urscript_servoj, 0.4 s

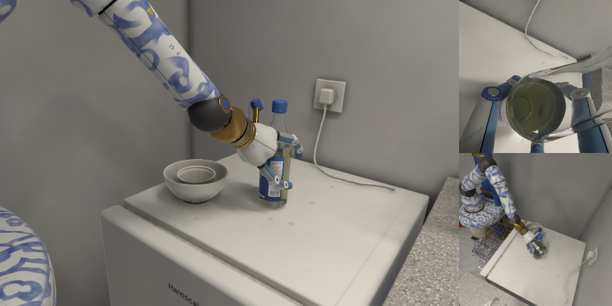R joints -91 42 -19 102 -26 -19 123, 210 663 949, 17 80 -57, 98 -20 1, 65, tips 0 -36 154, 29 20 151, -40 31 152. Torso joints 531. Camera 554 37 1226, -59 73 -34, 78 63 3
servoj([-1.5890, 0.7260, -0.3303, 1.7751, -0.4559, -0.3395, 2.1548])
rq_move(138)
set_thumb([0.000, -0.036, 0.154])
set_index([0.029, 0.020, 0.151])
set_middle([-0.040, 0.031, 0.152])
set_torso([0.531])

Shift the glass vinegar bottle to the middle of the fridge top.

servoj([-1.5413, 0.7135, -0.2548, 1.6789, -0.5067, -0.2348, 2.1780])
rq_move(165)
set_thumb([0.000, -0.009, 0.147])
set_index([0.026, 0.013, 0.150])
set_middle([-0.028, 0.013, 0.151])
